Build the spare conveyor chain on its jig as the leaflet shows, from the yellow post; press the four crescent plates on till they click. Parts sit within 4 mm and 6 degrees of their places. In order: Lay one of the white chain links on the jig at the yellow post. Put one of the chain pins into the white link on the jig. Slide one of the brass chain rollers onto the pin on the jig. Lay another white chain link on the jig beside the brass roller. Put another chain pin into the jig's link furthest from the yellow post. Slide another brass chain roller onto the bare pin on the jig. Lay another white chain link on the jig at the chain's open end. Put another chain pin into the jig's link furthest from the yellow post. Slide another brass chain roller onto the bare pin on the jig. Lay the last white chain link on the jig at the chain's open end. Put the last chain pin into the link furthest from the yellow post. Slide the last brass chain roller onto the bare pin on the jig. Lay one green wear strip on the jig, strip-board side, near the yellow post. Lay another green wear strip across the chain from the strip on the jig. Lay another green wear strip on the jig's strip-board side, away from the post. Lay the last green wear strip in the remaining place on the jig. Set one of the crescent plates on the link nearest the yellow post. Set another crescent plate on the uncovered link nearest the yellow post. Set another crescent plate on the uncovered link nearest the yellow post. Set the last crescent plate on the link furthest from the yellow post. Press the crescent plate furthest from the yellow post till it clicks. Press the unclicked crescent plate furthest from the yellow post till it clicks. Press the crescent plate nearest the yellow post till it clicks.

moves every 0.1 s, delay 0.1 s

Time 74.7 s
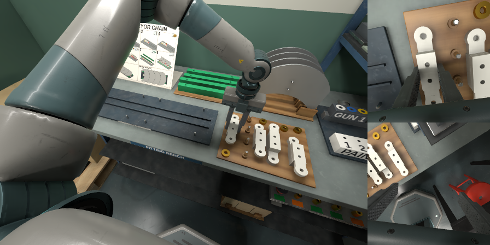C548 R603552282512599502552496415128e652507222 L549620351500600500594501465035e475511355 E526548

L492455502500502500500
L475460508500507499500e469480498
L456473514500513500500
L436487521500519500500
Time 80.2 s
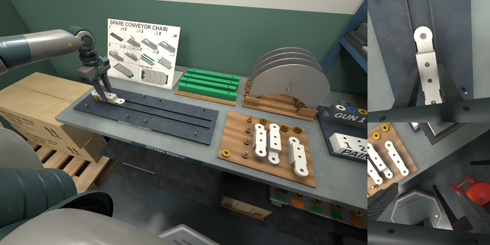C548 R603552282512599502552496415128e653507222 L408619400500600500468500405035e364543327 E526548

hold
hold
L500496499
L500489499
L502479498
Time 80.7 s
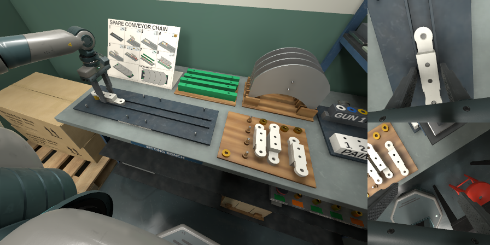C548 R603552282512599502552496415128e653507222 L408619400500600500468500405049e364543327 E526548

L507466496
L519460491
L539465483
L559474475
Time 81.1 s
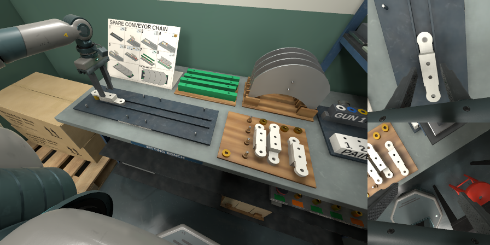C548 R603552282512599502552496415128e653507222 L411609399501600500468500405049e364542326 E526548

L573482469
L579485466
L581485466
L581485465500500500480e537475530
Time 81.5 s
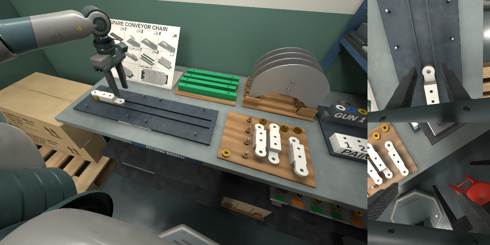C548 R603552282512599502552496415128e653507222 L434603389500600501468500405049e369537332 E526548

L581485465e544471532
L582486465e548470532
L582488465e553472532
L583491465e559474532
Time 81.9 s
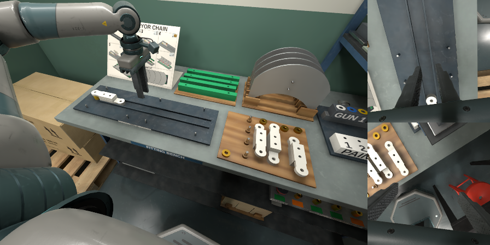C548 R603552282512599502552496415128e652507222 L462598378499600501468501405029e382528342 E526548

L582495465499500499500e566476531
R500499499 L583499465e571479530
L582505465e576483527
L582509465e579487524
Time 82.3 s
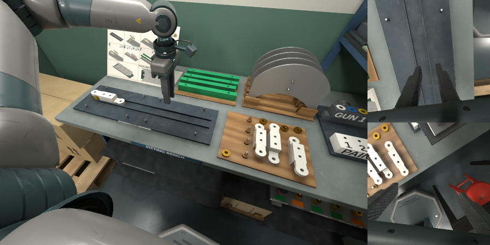C548 R603552282512599502552496415128e652507222 L489596367499600500468500405029e403519352 E526548

L582513466e583493521
L582515466e585497517
L581517466e587500512
L581517466e588503506
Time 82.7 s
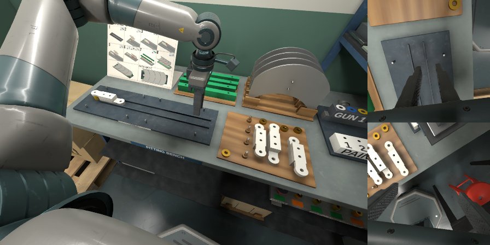C548 R603552282512599502552496415128e652507222 L516601355499600500468500405029e430515359 E526548

L581517466e588507501
L580517467e586510496
L575516469e581511491
L567514472e572511488
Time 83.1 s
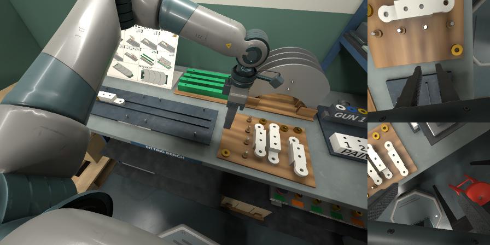C548 R603552282512599502552496415128e652507222 L543607344499600500468499405029e460516360 E526548

L551510479
L534507486
L517503493
hold
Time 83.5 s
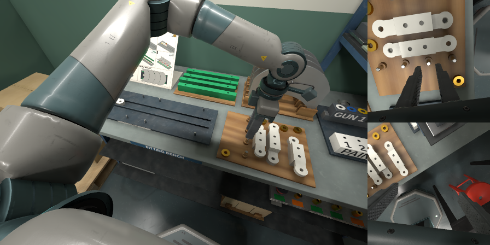C548 R603552282512599502552496415128e652507222 L559610338499600500468500405029e479519357 E526548

hold
hold
hold
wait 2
L498500500
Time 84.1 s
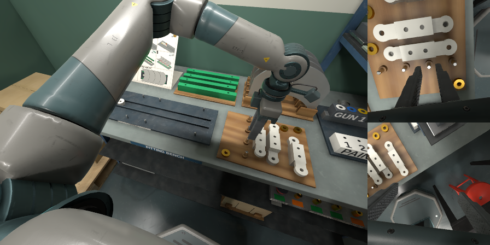C548 R603552282512599502552496415128e652507222 L561611337500600500468500405029e481520356 E526548

L497500501
hold
hold
hold
hold
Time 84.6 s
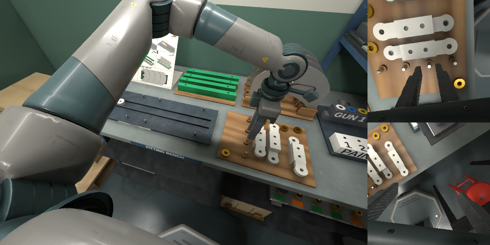C548 R603552282512599502552496415128e652507222 L560611337500600500468500405029e481520357 E526548

L498504499500499500500
L498509499
L497516499
L498520499
L498520499
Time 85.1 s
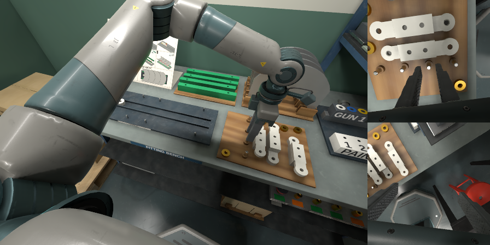C548 R603552282512599502552496415128e652507222 L560614337500600500469500405029e481521357 E526548

L499517499
L499510500
hold
hold
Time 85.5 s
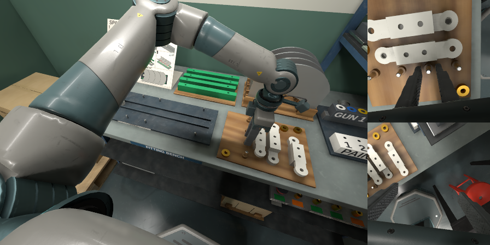C548 R603552282512599502552496415128e652507222 L560620337500600500469500405029e482525358 E526548

hold
L499499499500500500470
hold
hold
hold
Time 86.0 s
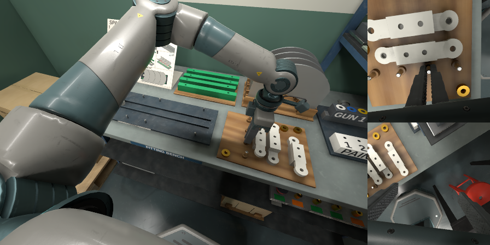C548 R603552282512599502552496415128e652507222 L560620337499600500469500405008e482525358 E526548

L498498500
L498492500
L498484500
L498469500
L496459501
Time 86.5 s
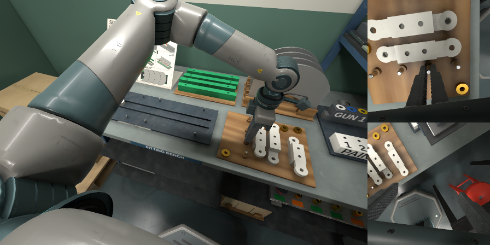C548 R603552282512599502552496415128e652507222 L560617337500600500469500405008e481524358 E526548

L485460506e481477499
L470470511e469481503
L453484518
L441493523
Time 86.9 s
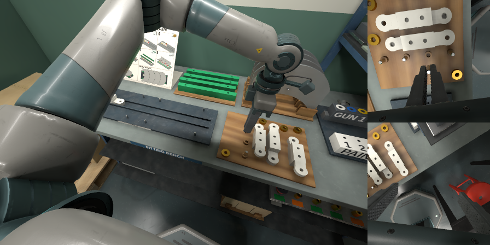C548 R603552282512599502552496415128e652507222 L554605340500600500469500405008e475517357 E526548

L435498527
L433499527
L432499527e431503504
L432498527e431503500
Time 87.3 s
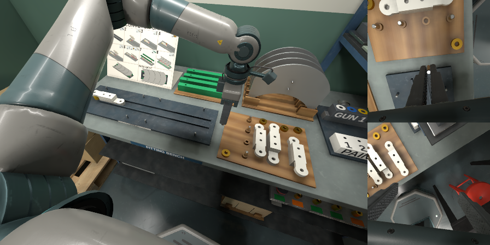C548 R603552282512599502552496415128e652507222 L533605348500600500469500405008e454516361 E526548

L432499527e431505497
L433499527e432508494
L433499527e434511491
L433499527e434512487
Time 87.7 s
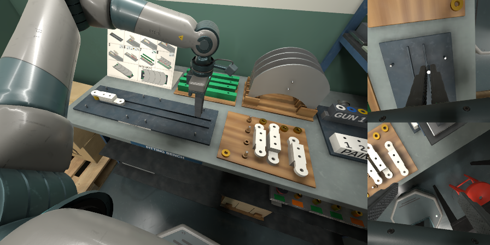C548 R603552282512599502552496415128e652507222 L511604358500600500469500405008e430518360 E526548

L433499527e436513484
L432499527e438513481
L432499527e442514479
L433499527e445515477
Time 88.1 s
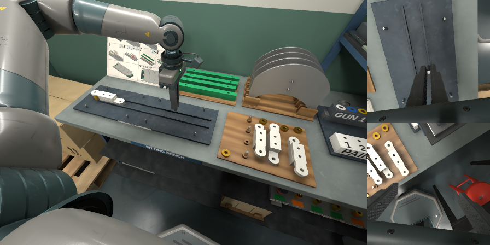C548 R603552282512599502552496415128e652507222 L488604367500600500469500405008e408522355 E526548

L433499527e447517475
L433499527e451517474
L433499527e456517474
L433499526e460517474
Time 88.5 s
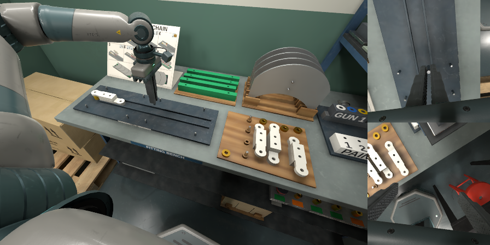C548 R603552282512599502552496415128e652507222 L466604377500600500469500405008e389528346 E526548

L434499527e466517476
L434498527e469515476
L434499527
L436500526
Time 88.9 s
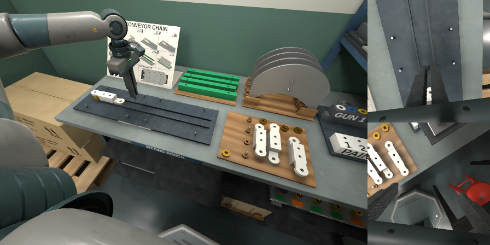C548 R603552282512599502552496415128e653507222 L443604386500600499469500405008e376533337 E526548

L445508522
L457517517
L474522510
L487521504
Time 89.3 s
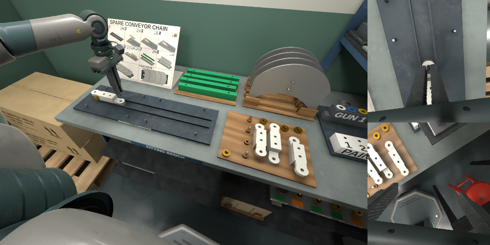C548 R603551282512599502552496415128e653507222 L426607393500600499469499405008e369538331 E526548

L496513501
hold
hold
hold
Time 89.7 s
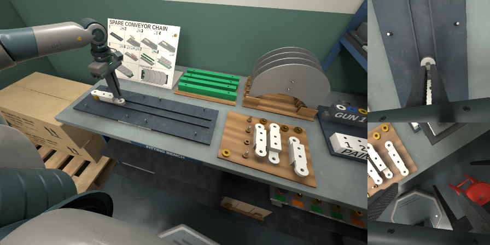C548 R603551282512599502552496415128e653507222 L423612394500600500469500405008e368541330 E526548

hold
hold
L502498499
L502498498
L502498498
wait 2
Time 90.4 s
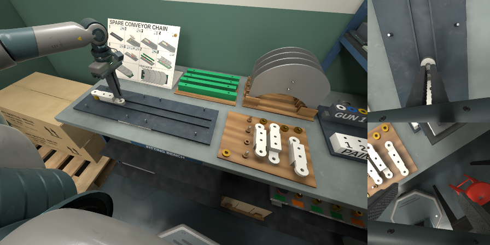C548 R603551282512599502552496415128e652507222 L424612394500600500469500405008e368540330 E526548

hold
L501500500
L501502500
L501504500
L500505499
L500506499
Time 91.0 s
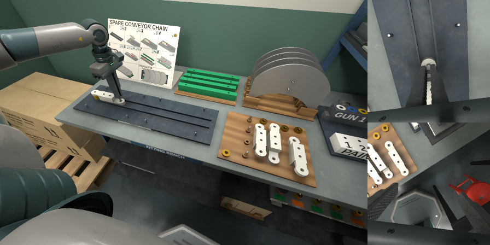C548 R603551282512599502552496415128e652507222 L424613394500600500469500405008e368541331 E526548

L500506499
L500506499
L500506499
L500506499
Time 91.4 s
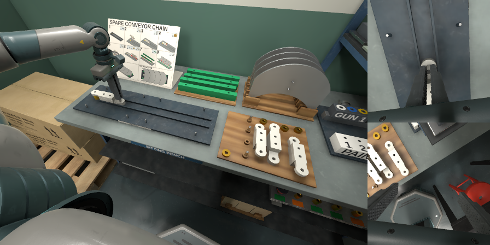C548 R603551282512599502552496415128e652507222 L424615394500600500469500405008e368541331 E526548

L500505499
L500503499
hold
hold
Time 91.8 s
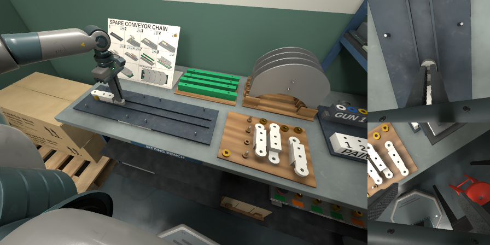C548 R603551282512599502552496415128e653507222 L424618394500600500469500405008e368542331 E526548

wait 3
L500500498
hold
hold
L500500499500500500516
hold
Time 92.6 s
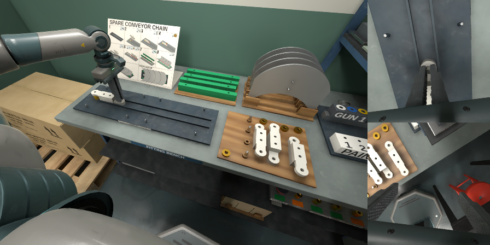C548 R603552282512599502552496415128e652507222 L424618394500600500469500405011e368542331 E526548

hold
hold
L500496499
L500490499
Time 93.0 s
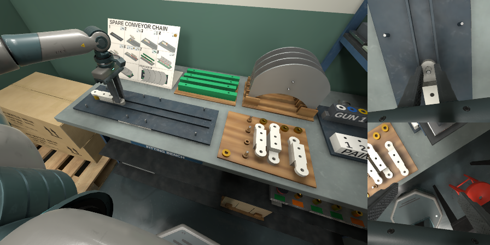C548 R603551282512599502552496415128e652507222 L424618394500600500469500405024e368542331 E526548

L502480497e501492500
L507468495
L518464489501500500520
L533469480
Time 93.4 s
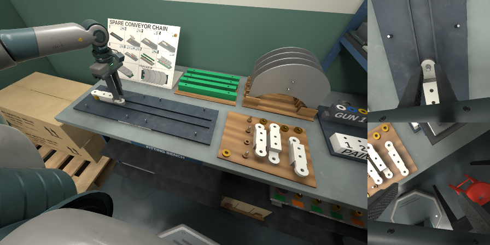C548 R603551282512599502552496415128e653507222 L425611394500600500469500405024e368540330 E526548

L547477471500500500500
L555482465e517484515
L559484463e523481519
L560485462e525480520
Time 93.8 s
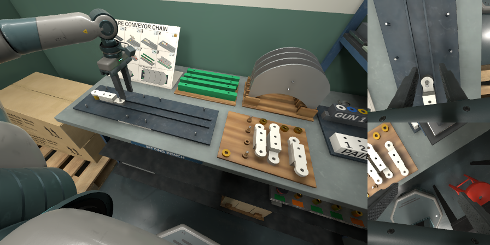C548 R603552282512599502552496415128e652507222 L440604385499600501469501405044e371536333 E526548

L561485462e530478522
L561486462e533477523
L561487462e538476524
L561490462e542478525
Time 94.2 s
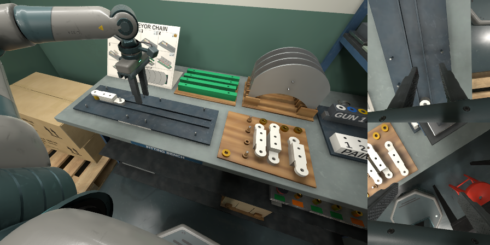C548 R603552282512599502552496415128e652507222 L460599372499600501469501405044e380529340 E526548

L561493462e547478525
L561497462e551479525
L561500462e556480524
L561504462e560482523
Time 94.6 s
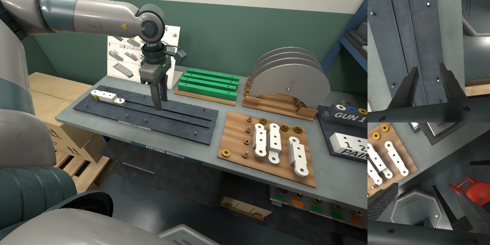C548 R603552282512599502552496415128e652507222 L481597360499600501469500405044e395521348 E526548

L561508462e563486522
L560512462500501499500e567490520
L560515462e569493518
L560516463e571496515
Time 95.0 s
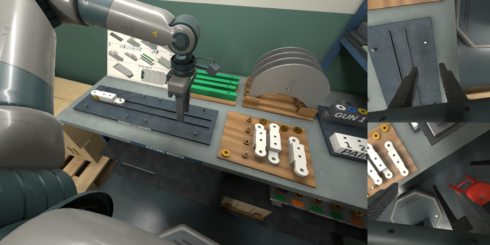C548 R603552282512599502552496415128e652507222 L501600348499600501469501405044e417515356 E526548

L559517463e573498511
L559517463e573501508
L558516464e574502503
L554515466e568505500
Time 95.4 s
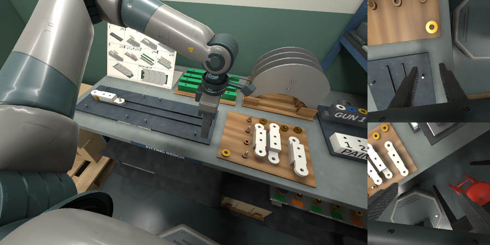C548 R603552282512599502552496415128e652507222 L521606335499600501468501405044e442514360 E526548

L546513471e558506498
L534510478e543506497
L522505486
hold
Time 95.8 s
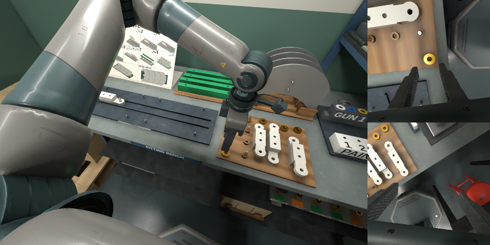C548 R603552282512599502552496415128e652507222 L536610326499600501468501405044e463515359 E526548

hold
hold
L499499500500500499500
hold
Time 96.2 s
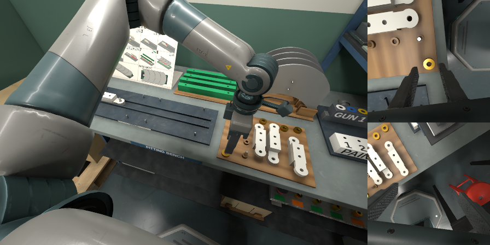C548 R603552282512599502552496415128e652507222 L538611325500600501468501405044e466515359 E526548

L499500499
L498506499
L497514500499500500500
L497523500
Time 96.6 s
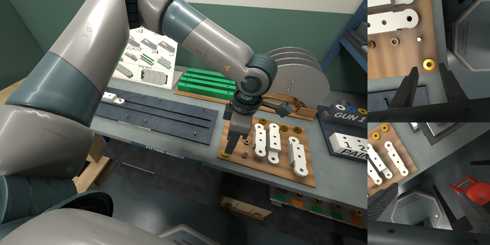C548 R603552282512599502552496415128e652507222 L538612325500600501468501405044e466515359 E526548

L497529501
L498529500
L498525500
L499516499
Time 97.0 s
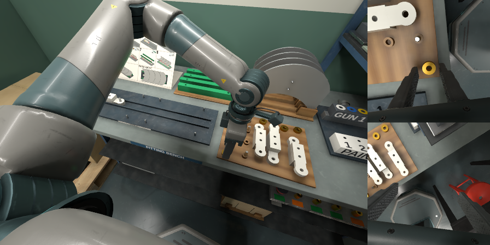C548 R603552282512599502552496415128e652507222 L538621325500600500468500405044e467522361 E526548

hold
L499502499
hold
hold
hold
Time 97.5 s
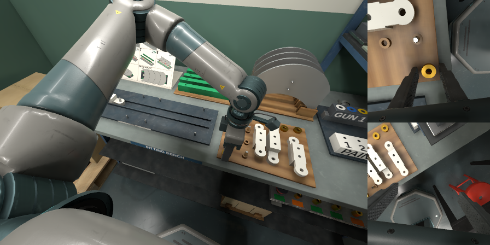C548 R603552282512599502552496415128e652507222 L538624325500600500468500405044e468525362 E526548

hold
hold
L498499500
L498499501
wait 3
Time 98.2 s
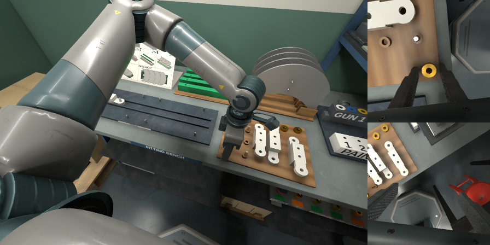C548 R603552282512599502552496415128e652507222 L537624326500600500468500405044e468525362 E526548

L499499499500500499460
L499499499500500499460
L499499499500500500467
hold
L499498500
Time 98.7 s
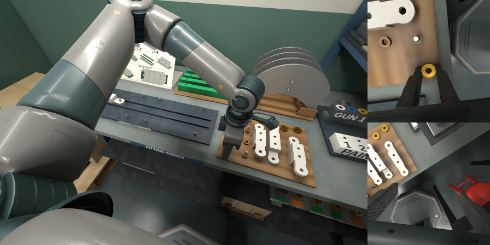C548 R603552282512599502552496415128e652507222 L537624325501600500468500405028e467525362 E526548

L499493500
L499486499e497489498
L499472499e494481496
L498461499e490476495
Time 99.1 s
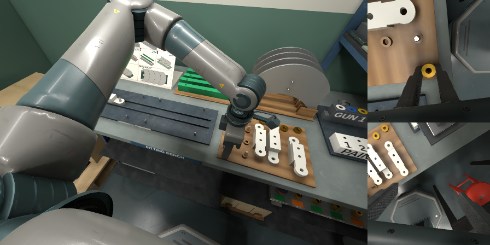C548 R603552282512599502552496415128e652507222 L537623326500600500468500405028e467523361 E526548

L490460505e480477496
L478468512e468483499
L462481521e452492503
L450490529e440500504
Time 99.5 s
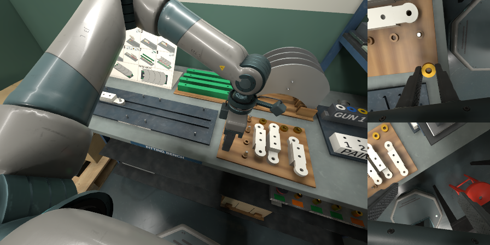C548 R603552282512599502552496415128e652507222 L535611327500600500468500405028e461515360 E526548

L442496533e431505503
L440498535e428508500
L440499535e428510496
L439499535e430511492
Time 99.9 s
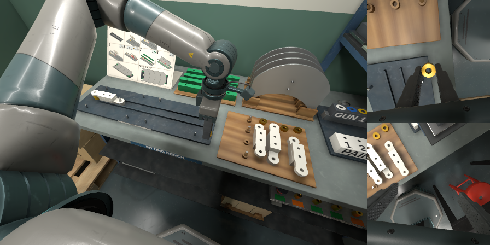C548 R603552282512599502552496415128e652507222 L518608337501600500468500405028e439516361 E526548

L439499536e430512488
L439499535e432514485
L439499535e435515482
L440499535e439517480
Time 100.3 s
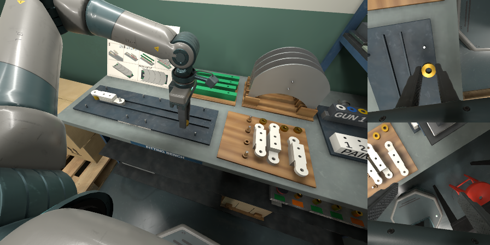C548 R603552282512599502552496415128e652507222 L498608350501600499468500405028e415520357 E526548

L440499536e441517477
L440499536e445517475
L440499536e452517475
L440498535e455516474
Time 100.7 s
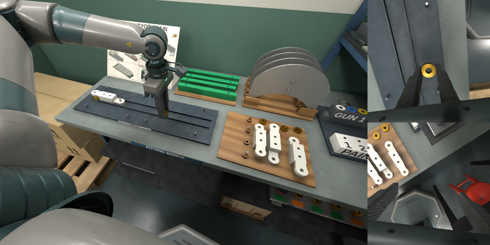C548 R603552282512599502552496415128e652507222 L478608362501600499468500405028e394526349 E526548

L440499535e460517475
L440498535e464515475
L440499535
L440498535
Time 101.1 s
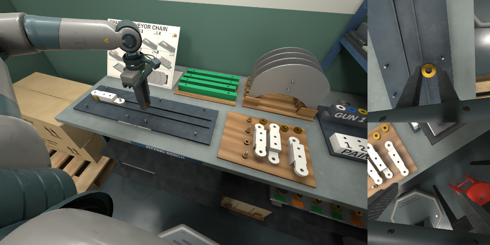C548 R603552282512599502552496415128e652507222 L457608374501600499468500405028e379532340 E526548

L441499535
L441498535
L445501532
L452503528e490505490
